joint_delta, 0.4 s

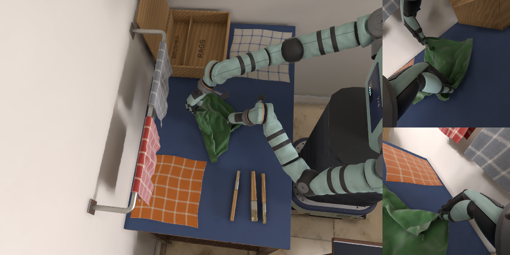R joints 68 12 -25 43 63 -59 9, 695 -22 85, 5 18 -98, 86 50 14, 0, tips 13 36 105, 20 43 106, 3 39 106. L joints 45 9 -43 86 32 -93 92, 532 -23 14, 2 -17 -98, -100 -8 0, 0, tips 12 -33 106, 18 -43 106, 3 -40 105. Torso joints 237. Base. Camera 519 560 1364, 13 -37 -92, -99 -12 -9

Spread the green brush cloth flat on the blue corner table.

R497501502501501508493501t502521491i496487494m501493496 L503504496503506496507501t503476492i499514494m500505498 B500500500
